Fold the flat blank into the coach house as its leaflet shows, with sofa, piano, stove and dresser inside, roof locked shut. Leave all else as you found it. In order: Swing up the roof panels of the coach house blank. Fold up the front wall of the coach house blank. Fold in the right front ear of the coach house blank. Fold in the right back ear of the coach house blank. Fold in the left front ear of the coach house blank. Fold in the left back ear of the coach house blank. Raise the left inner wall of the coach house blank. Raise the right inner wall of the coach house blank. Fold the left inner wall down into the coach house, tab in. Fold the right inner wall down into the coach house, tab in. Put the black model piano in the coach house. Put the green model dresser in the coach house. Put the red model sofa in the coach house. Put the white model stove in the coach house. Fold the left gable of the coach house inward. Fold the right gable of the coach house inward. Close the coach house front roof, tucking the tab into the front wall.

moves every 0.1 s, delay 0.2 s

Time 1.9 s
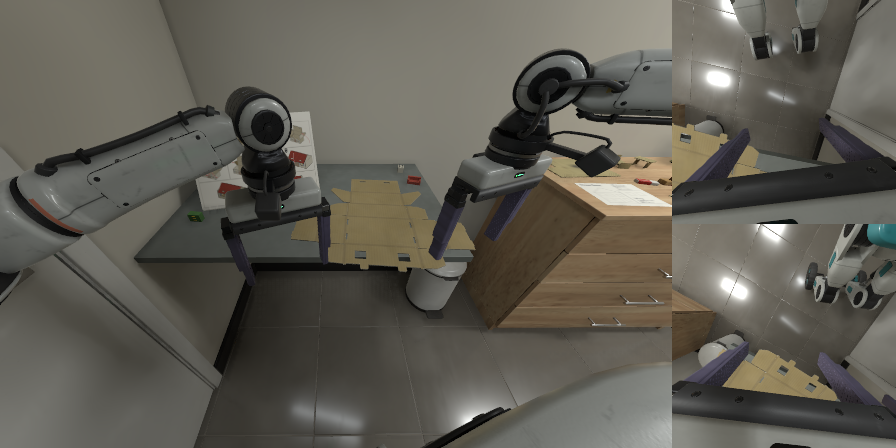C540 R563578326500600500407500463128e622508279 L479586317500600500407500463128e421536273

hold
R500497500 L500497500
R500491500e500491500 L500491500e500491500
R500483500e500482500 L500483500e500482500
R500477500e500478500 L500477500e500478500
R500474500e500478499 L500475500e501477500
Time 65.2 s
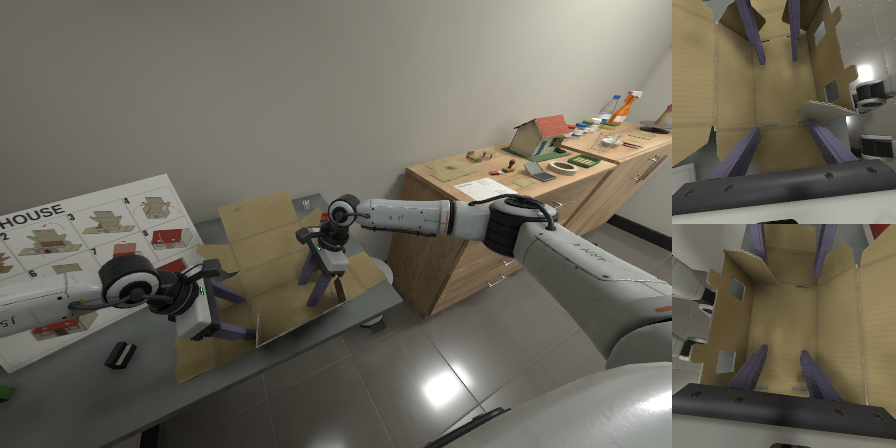C540 R481634334463591482457500590060e575560318 L445630315532590529552509415088e382539240

L455501527505499498460
L464501534502499500468
L478501533500500500500
L488501527
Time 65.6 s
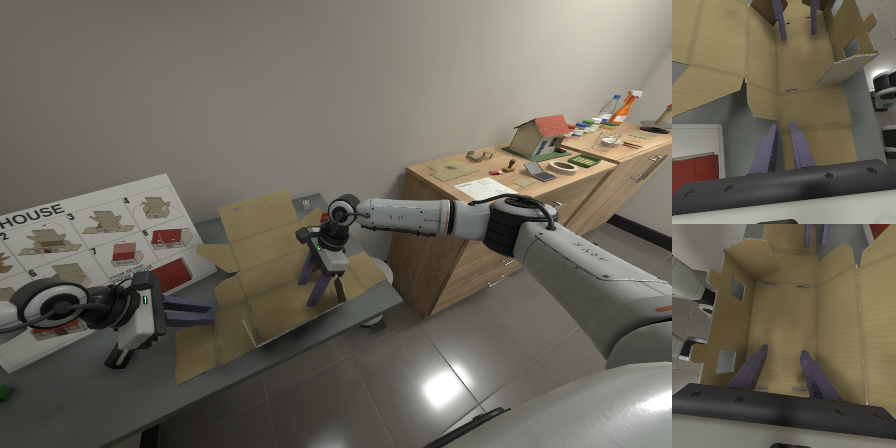C540 R481634334463591482457500590060e575560318 L421629321536584540554517417001e376545229

L494501518
L497500511
L498500505
hold
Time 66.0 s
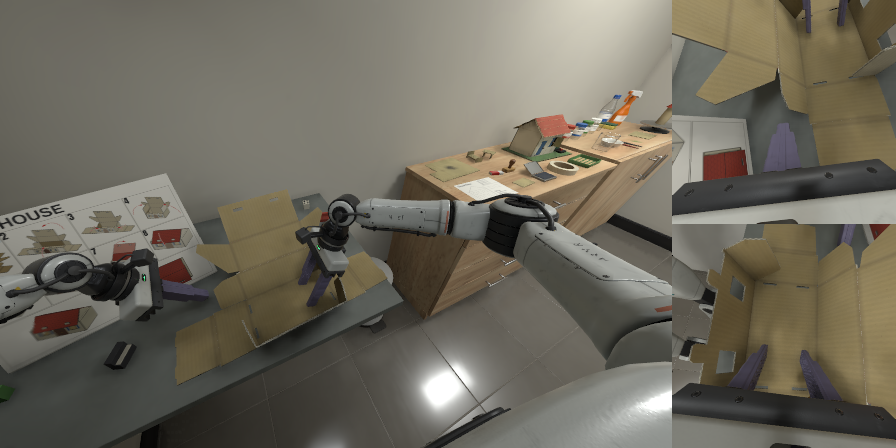C540 R481634334463591482457500590060e575560318 L416630331536584540553516417000e379547234

hold
L515501510500501501500
L530500517e513495524
L530500507499501502500
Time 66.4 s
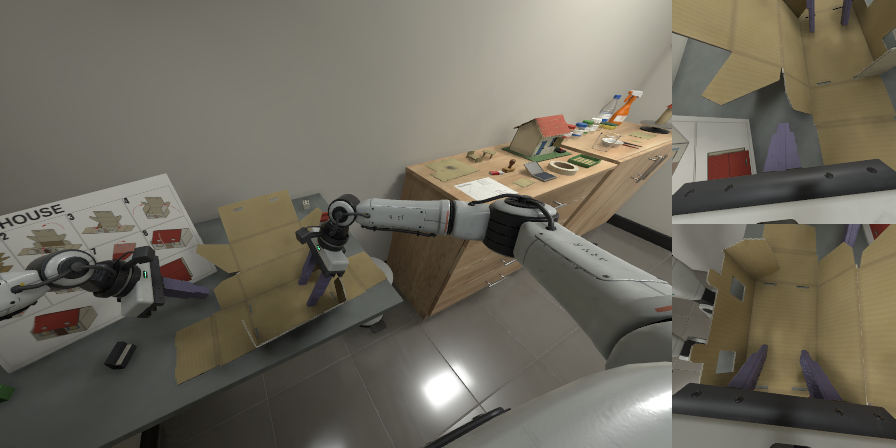C540 R481634334463591482457500590060e575560318 L416629332536584540554516417000e379547235

L521500491500500503500
L516503481501499502500
L515506478500500502500
L514504480499500502500
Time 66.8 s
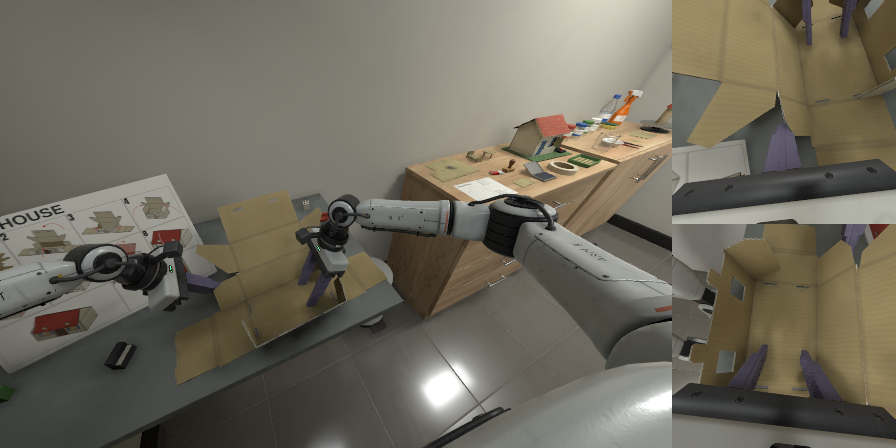C540 R481634334463591482457500590060e575560318 L427629334534586540552518417000e382544241

L513502483499499503500
L515498487500499503500
L519494490500500503500
L520494495500500502500
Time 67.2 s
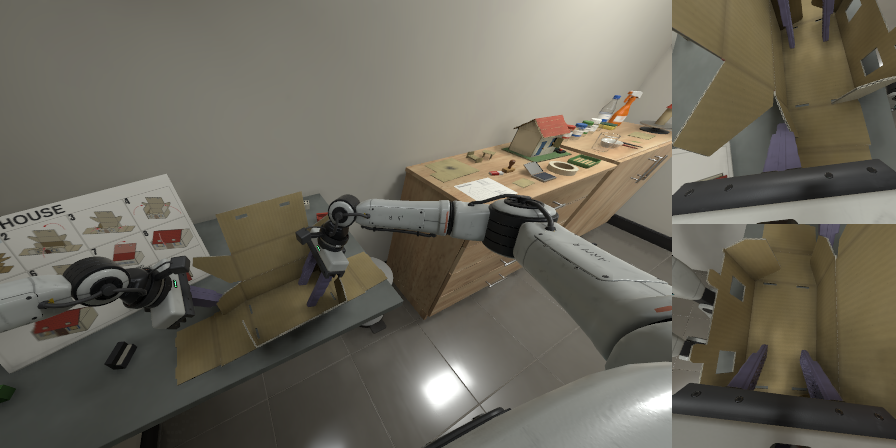C540 R481634334463591482457500590060e575560318 L432630325530587540553520417000e380540238

L518496499500500502500
L514498501
L509498501
L504499501500500500500
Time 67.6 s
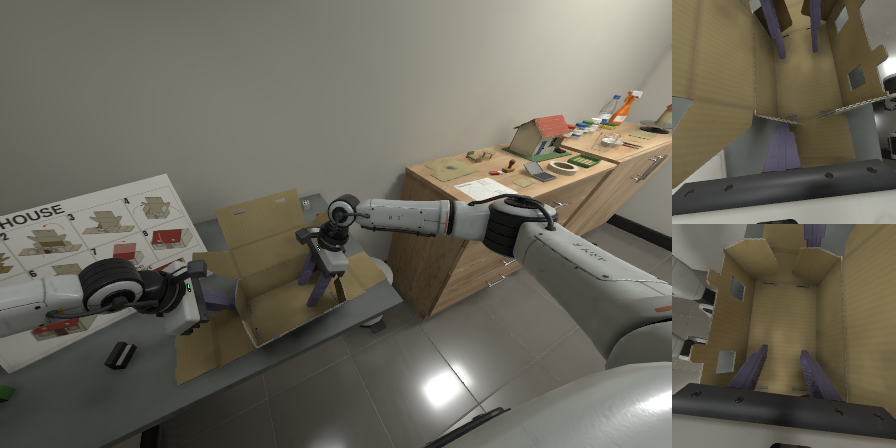C540 R481634334463591482457500590060e575560318 L440628323526588541552523418000e382537241

L501500501
hold
hold
hold
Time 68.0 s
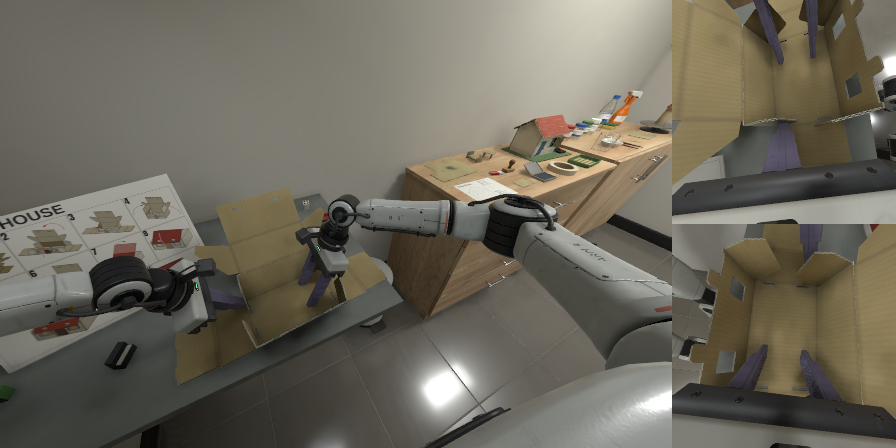C540 R481634334463591482457500590060e575560318 L443627323525588541552523418000e383537242

hold
L508500503500499501500e506495508
L517500506500499502500
L520502511499499503500
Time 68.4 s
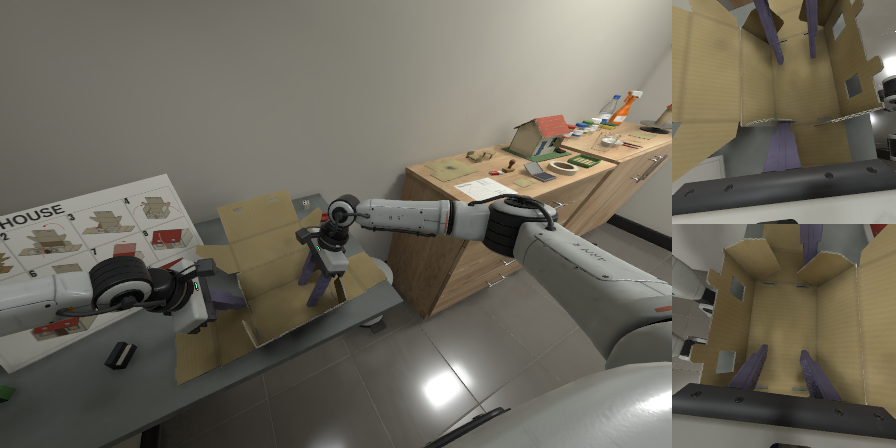C540 R481634334463591482457500590060e575560318 L443627323526588541552523418000e383537242

L517505514499499503500
L513506513500500502500
L509506511
L505505508
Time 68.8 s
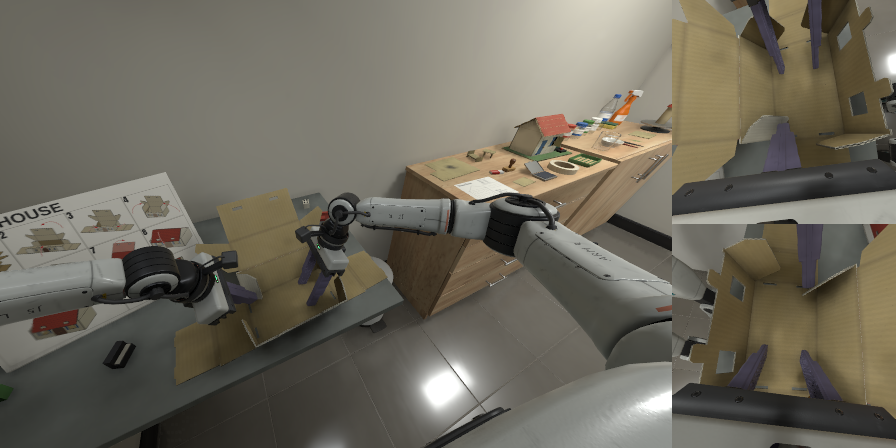C540 R481633334463591482457500590060e575559319 L450627327521589540553524418000e389534251

L503503505500500500500
hold
L499500498
L491499483498501497500
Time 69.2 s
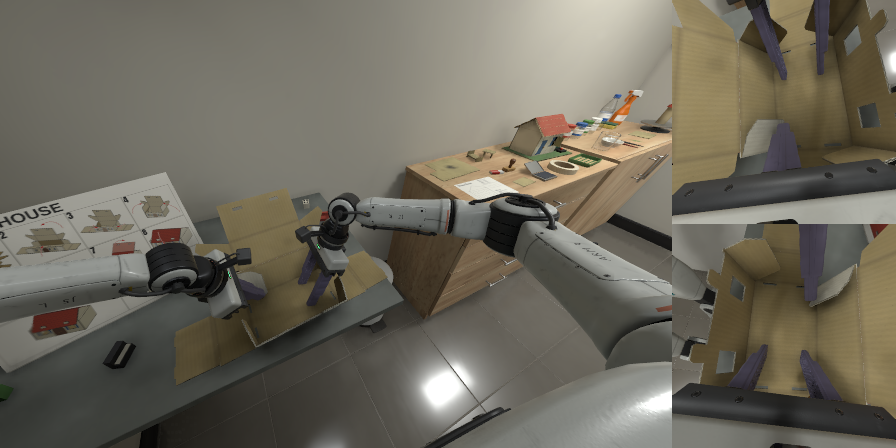C540 R481633334463591482457500590060e575559319 L453628331520589540552525418000e392536254

L482499467495502494500
R501507500500501499500 L471498460491502493500
L466497463488503495510e477495466
L476498476490502498500
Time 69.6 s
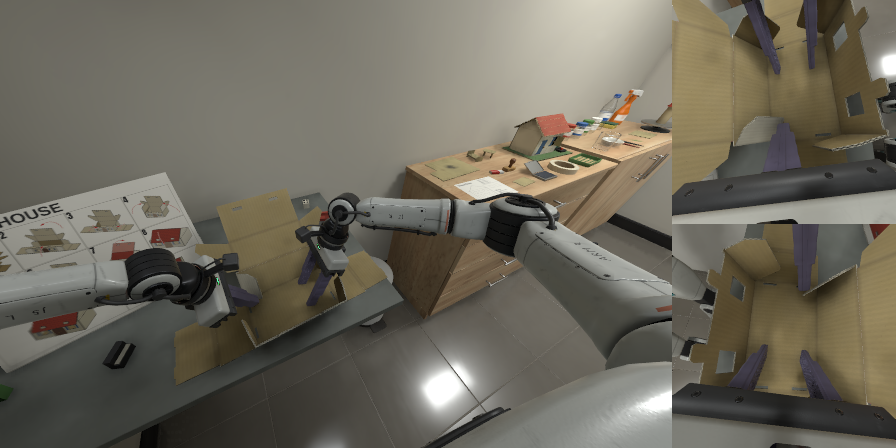C540 R481633334463591482457500590060e575559318 L449628323525589537552520417000e387536247

L487499488494501501535
L488498492495501503500
L484496491493500505540
L481496489492500506533
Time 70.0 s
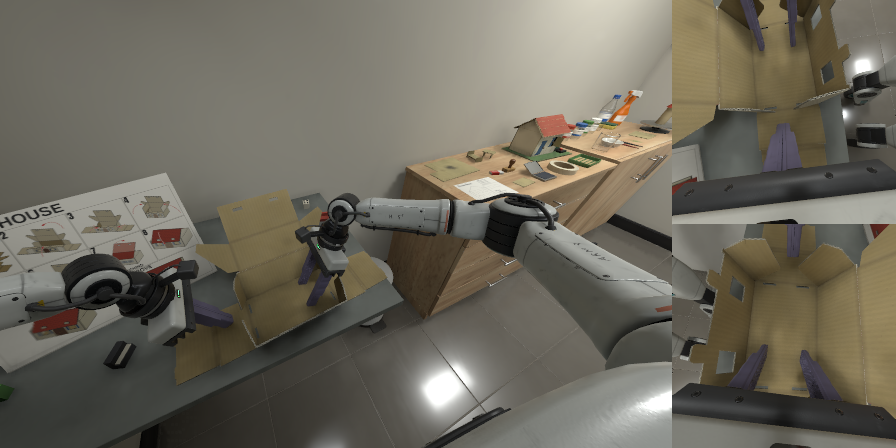C540 R481633334463591482457500590060e575560319 L439627312529592525550507414010e380535238

L479497487492500507540
L475498486492500508528
L473501484491501509533
L471503483490501510500
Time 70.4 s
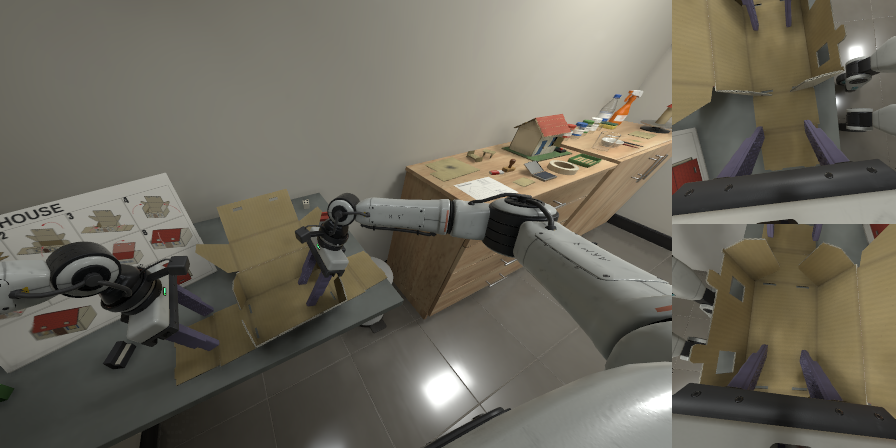C540 R481633334463591482457500590060e575560319 L431625306521597515550502413085e380531237

L471504484490500511515e504490505
L476504488493500509500
L484503492495500506500
L492502496
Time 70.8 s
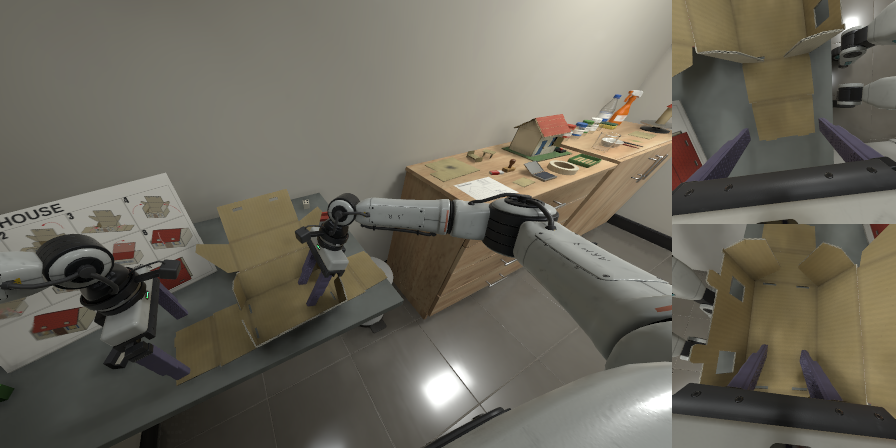C540 R481634334463591482457500590060e575560319 L418626299507600501550497413128e381529238

hold
hold
hold
L500512500
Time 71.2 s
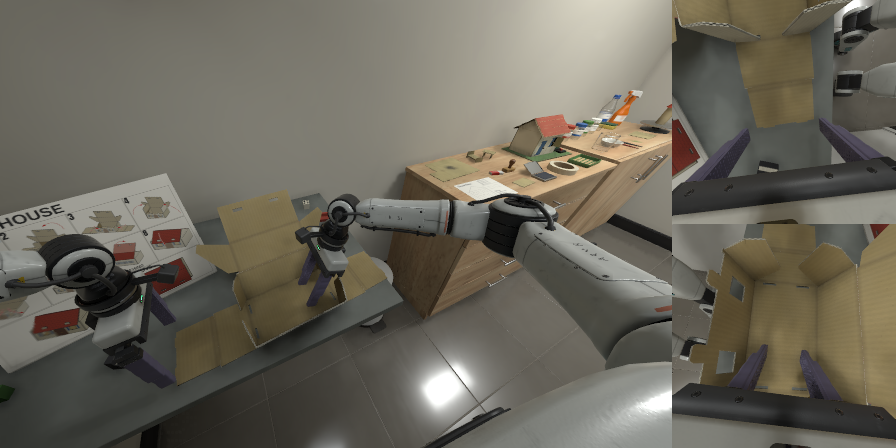C540 R481634334463591482457500590060e575560318 L414627296502600496550496413128e381528238

L499521500
L499520500
L500513500
L501507497
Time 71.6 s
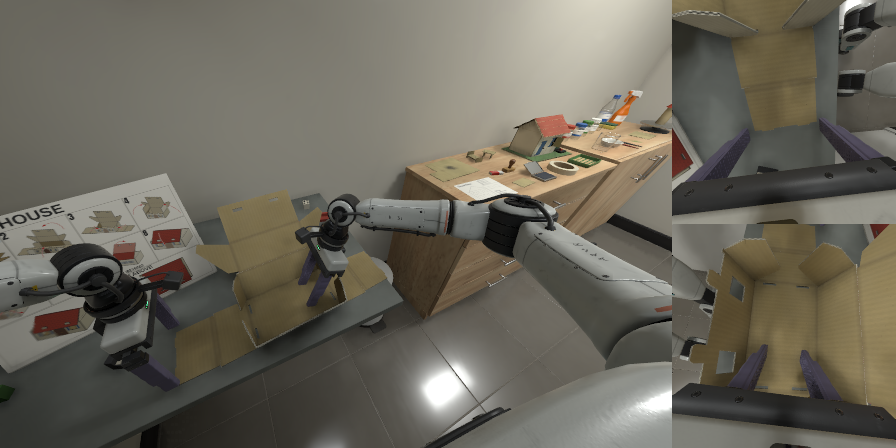C540 R481634334463591482457500590060e575560318 L414632296501600496550496413128e382530239

L502503495
L502503495501500501500
L501504497503500502500
L500504499
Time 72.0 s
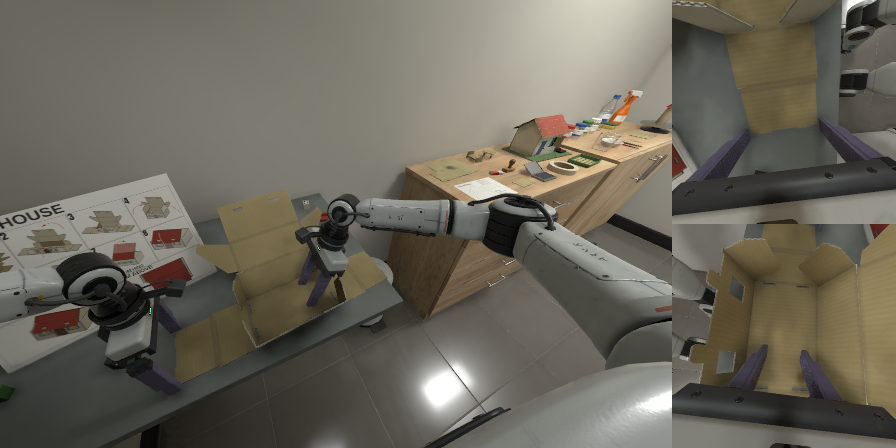C540 R481634334463591482457500590060e575560318 L414635295501600498550498413128e381532239

L500503501500500500487
L499503502
hold
L499502502
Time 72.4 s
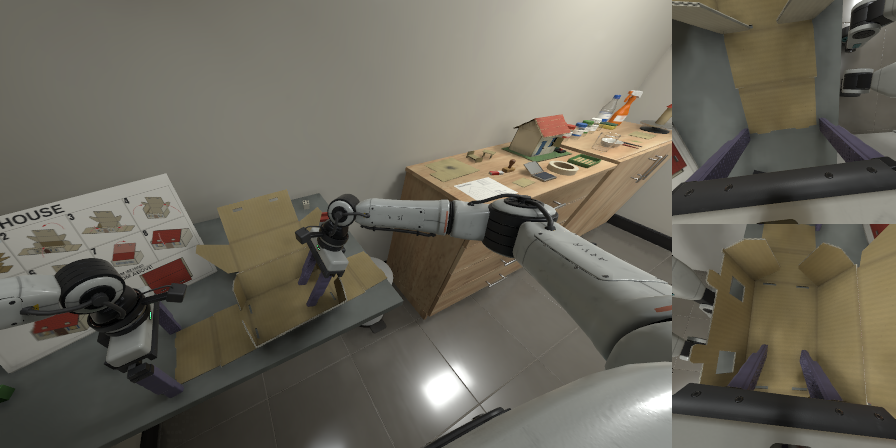C540 R481634334463591482457500590060e574560319 L414635295499600500550500413128e381531239

hold
hold
L500502501500500500493
L500502501500500500504
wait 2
L500498502
L500493502
L501484502
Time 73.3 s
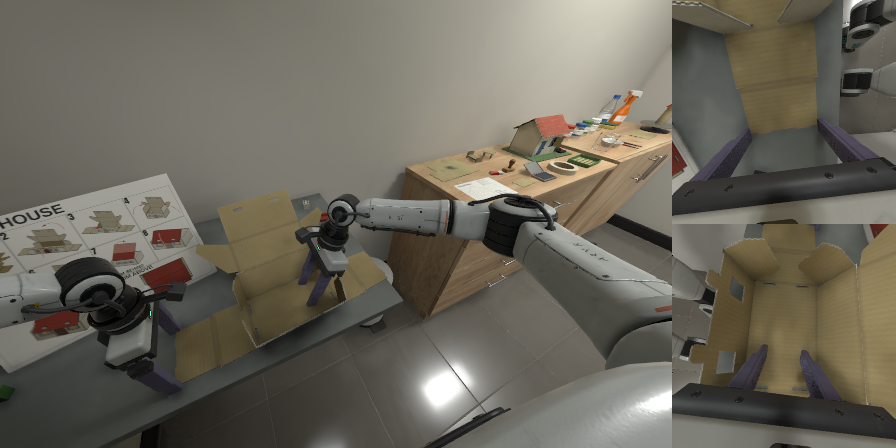C540 R481634334463591482457500590060e574560319 L414635295500600500550500413121e381532239

L503477503
L507472505e502484499
L510468507
L516465510
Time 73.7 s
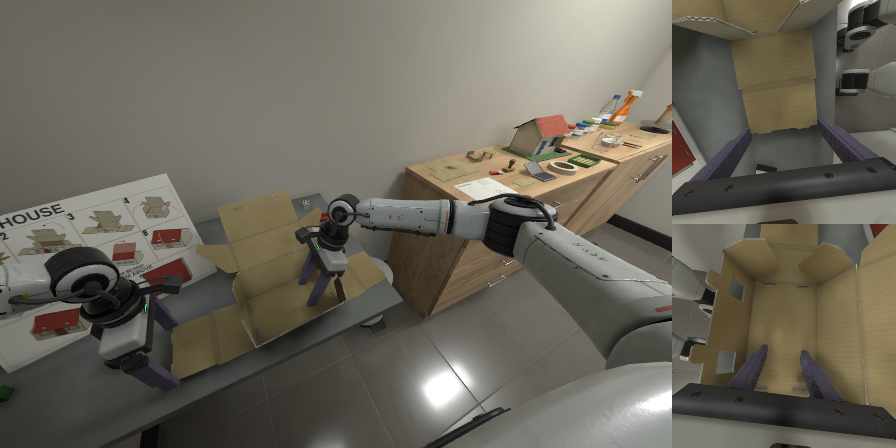C540 R481634334463591482457500590060e575560319 L415629296499600499550500413121e381529238

L521463513
L526465515
L531468518
L535474520
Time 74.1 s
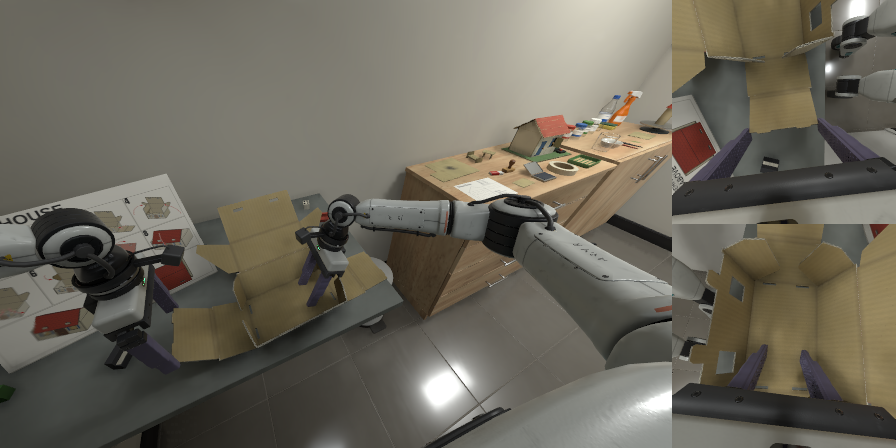C540 R481634334463591483457500590060e575560319 L421614299499600499550500413121e384522240

L538479522e525487524
L540486523
L541492524
L539499523
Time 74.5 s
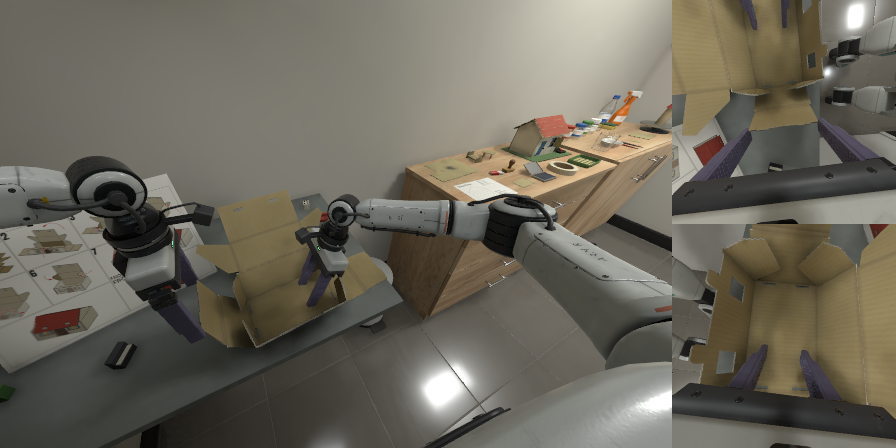C540 R481634334463591483457500590060e575560319 L435601307499600499550500414121e393515249

L535504520
L528507517
L522508513
L514507509
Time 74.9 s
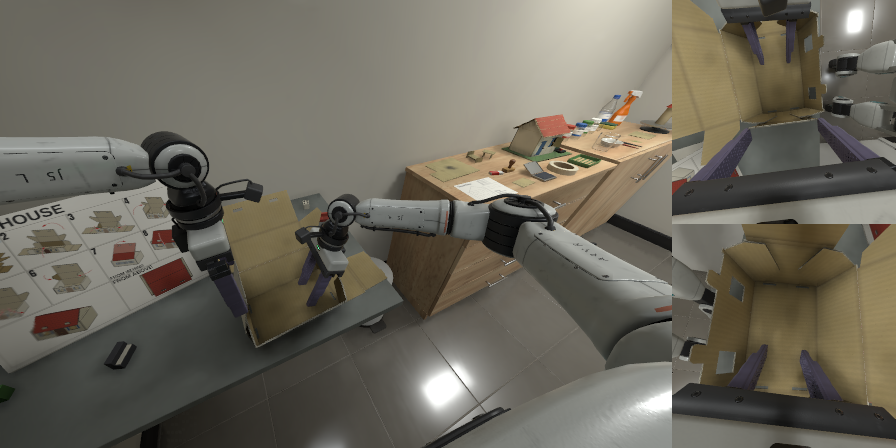C540 R481634334463591482457500590060e574560319 L451598317499600499550500414121e405515260

L507505505500501500510
L502502502
L499500501
L496497499501500499500
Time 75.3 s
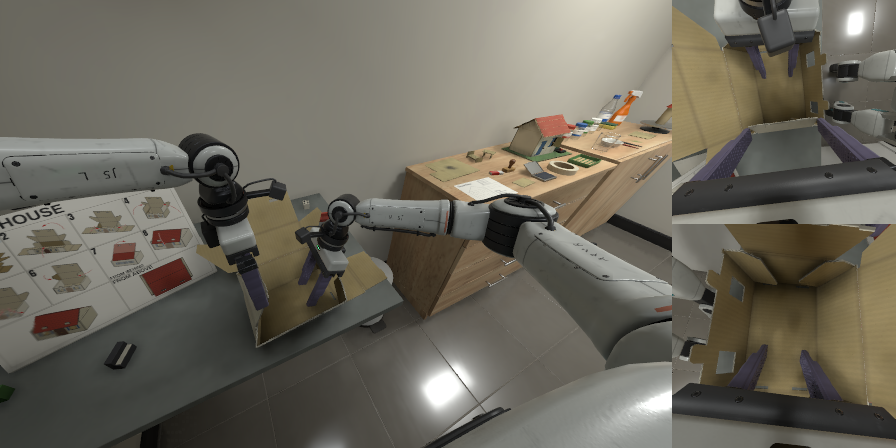C540 R481634334463591482457500590060e575560319 L458600320499600499550500414121e411517265

R502506499 L494494498
R502499499 L495491498
R502492500500500500503 L497490499500500500489
R503483502501499499500 L499497500501500497500
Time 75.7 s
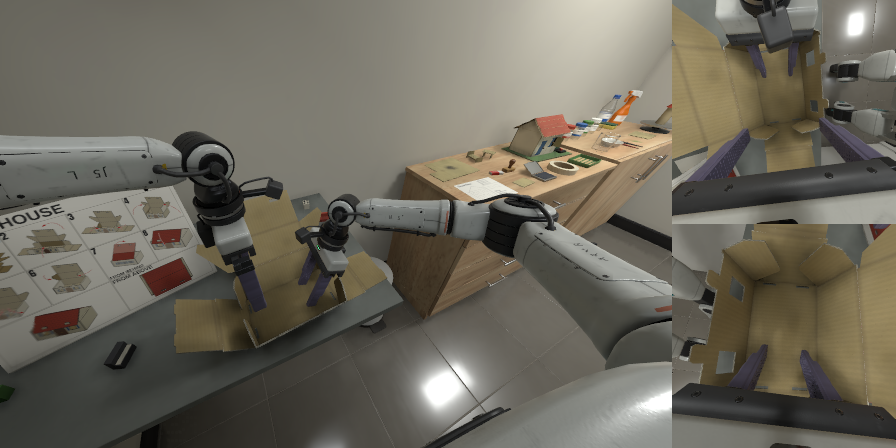C540 R481634334463591482457500590060e575560318 L456599320500600500550501413128e409516263

R506477503501498497509 L501507500504499493462
R510468506502496495500 L503518501507497488500e476510487
R516459510503495494527 L504524503510496484460
R526461516505496491500 L506529503511496483466
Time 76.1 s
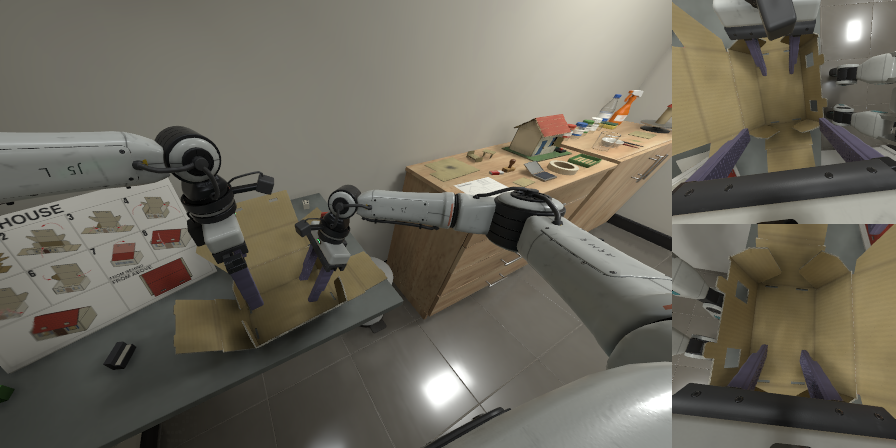C540 R483627335465592483456500590061e576556319 L456598319505600503551501414123e405516261

R536472520506497489521 L507533504510496484478
R545488525505498488500 L509541505507497488500
R550503529505500488511 L511547506504498493500
R550516530504500489500 L510545506
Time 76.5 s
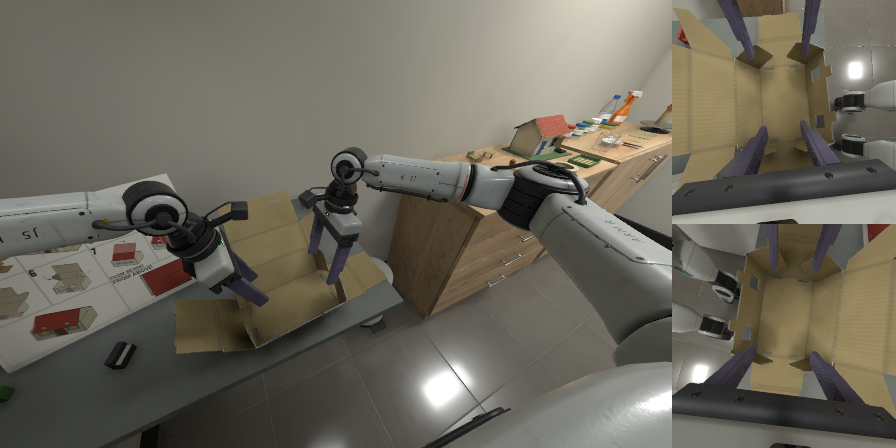C540 R494612341478597488451499587108e578546320 L459610321527594519556501417060e393526253

R547525528503500491506 L507538505
R544529526502500492500 L504529502
R540527524502500493500 L502519501e505506505
R527519517502500495500e503502499 L500511500e504503502
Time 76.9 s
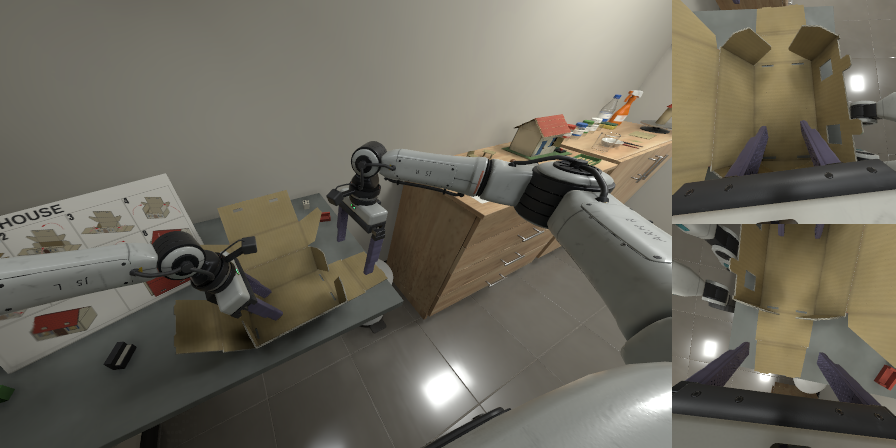C540 R515617354494600494450502587125e583545319 L463630323533592523557500418060e394538256

R516512510501500497500 L499510499
R508507506
R505505504500500499500
R502503503
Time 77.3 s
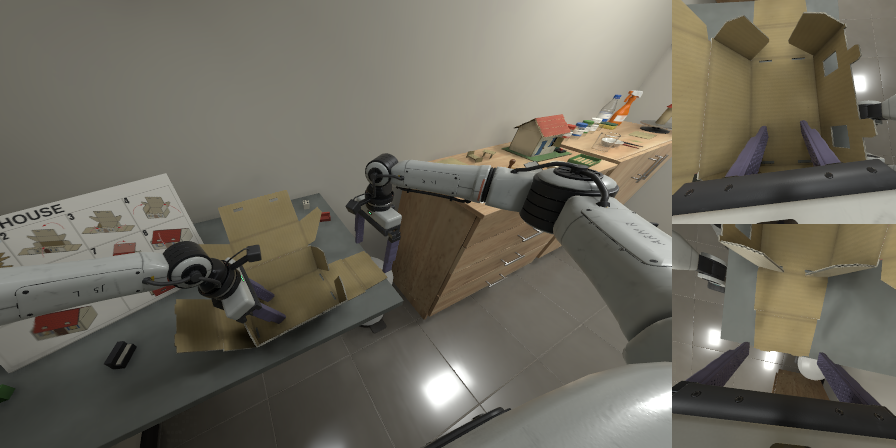C540 R528626362501600496450504587125e585547318 L463633324533591524557501418060e395540258

hold
hold
R500500501
hold
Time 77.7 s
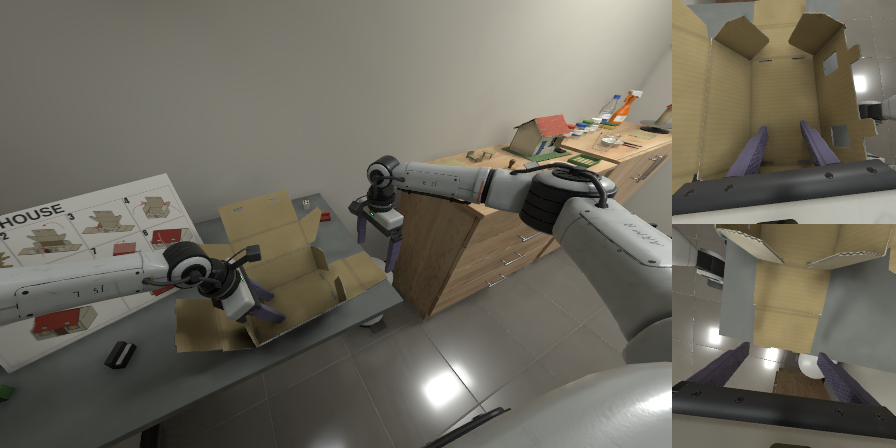C540 R530627363502600496450504587125e585547318 L463633324533591524557500418060e395540258

hold
R501512501
R502522502
R502521502
R500513501
R501507498
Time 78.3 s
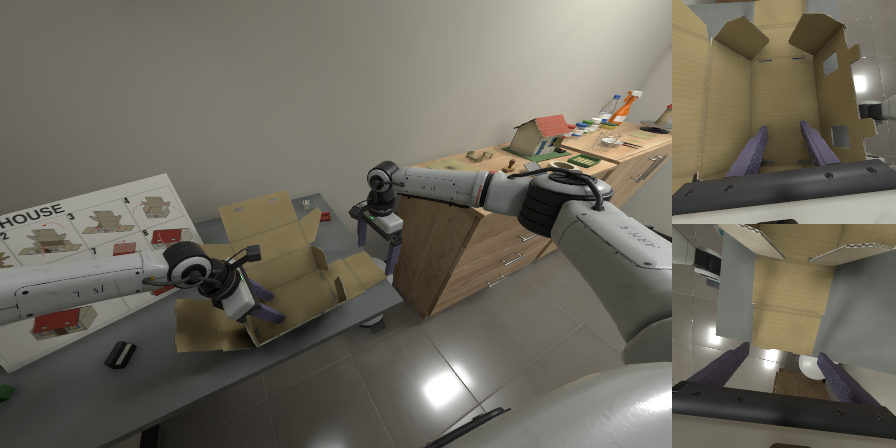C540 R530633364502600496450504587125e584550318 L463633324533591524557500418060e395540258

R503503496
R502503497502500501500
R500504499504500502500
R500504501
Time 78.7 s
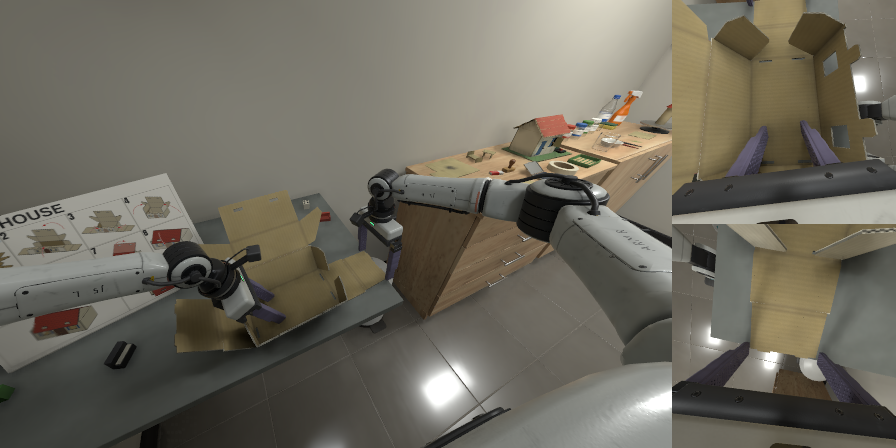C540 R531635362502600496450504587125e585551318 L463633324533591524557500418060e395540258

R499502502500500501490
hold
R499501503
hold
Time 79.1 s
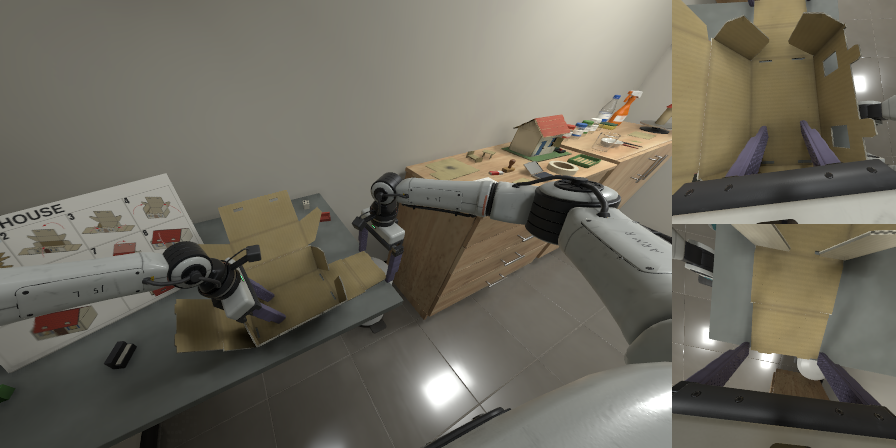C540 R531636362500600500450500587125e588551317 L463633324533591524557500418060e395540258

hold
R499501502500500500493
R499501502500500500504
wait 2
R499497502
R499491501
R498484500
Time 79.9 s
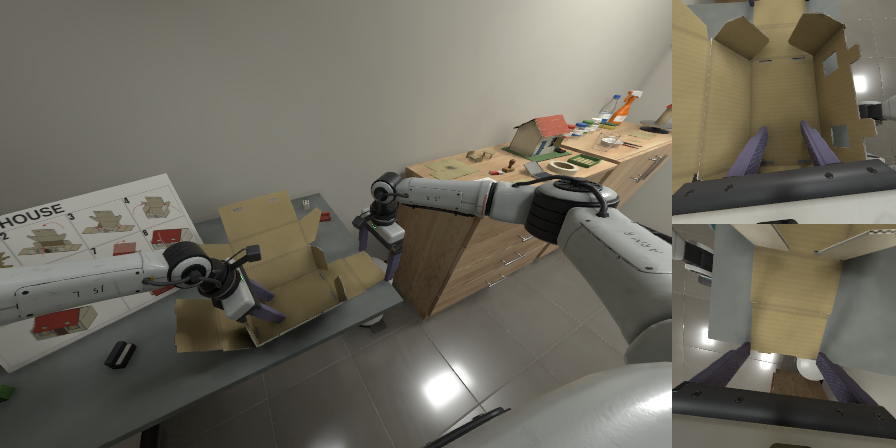C540 R531636363500600500450500587121e588551317 L463633324533591524557500418060e395540258

R497479499500500500500
R493472498
R490468496
R485465493
